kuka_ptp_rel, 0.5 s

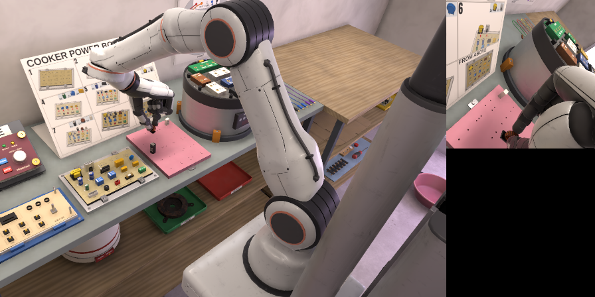R joints -8 32 95 -68 79 85, 642 -66 82, -13 -9 -99, 20 -98 6, 0, tips 21 53 176, 23 80 177, 10 65 89, -14 61 80, -31 60 73. Torso joints 471. Base. Camera -111 488 780, 49 -60 -64, -69 -71 15

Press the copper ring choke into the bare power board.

PTP_REL {A1 -0.89, A2 13.44, A3 -22.83, A4 1.39, A5 34.24, A6 4.29}
GRIP(0.3)
